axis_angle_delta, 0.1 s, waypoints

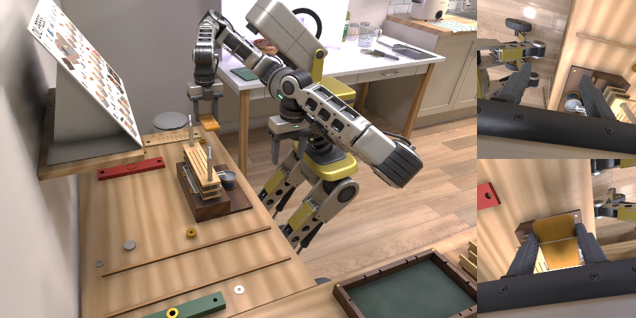R 372 -67 1000, 0 0 -100, -100 0 0, 52. L 241 280 1023, 0 0 -100, 100 2 0, 67. Base. Camera 650 957 1539, -30 -77 -56, -94 35 2

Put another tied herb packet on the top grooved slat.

right position: -0.1 4.9 1.4; rotation: 0.21 0.42 -0.88 1.1; gripper: 4.8
left position: 0.0 0.0 0.0; rotation: -0.56 -0.83 0.08 0.5
base: 0.0 0.0 0.0
